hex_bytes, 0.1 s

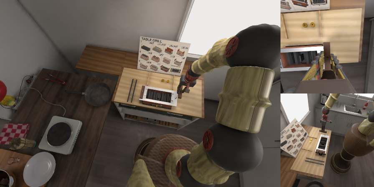R 307 866 412, 0 100 2, 98 0 -21, 23. Base. Camera 1045, 0 91 41, 100 0 0

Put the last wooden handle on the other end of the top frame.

7957CF81E8017FB7DBFF6800800800
